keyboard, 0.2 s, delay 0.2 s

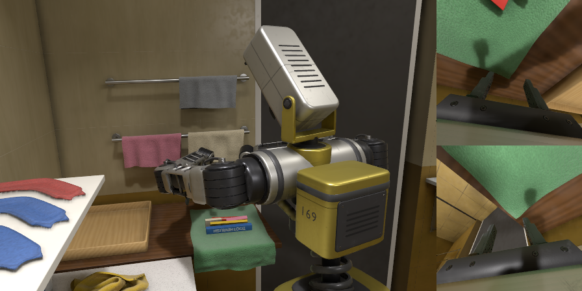R 140 516 1248, 17 96 24, -93 7 37, 57. L -109 509 1199, -22 95 19, -91 -14 -39, 64. Base. Camera 571, -1 23 97, 100 3 0

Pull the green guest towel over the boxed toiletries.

R> a4 f7 w4 i1 e4 z3 L> a3 f8 w6 i3 q8 l1 x3
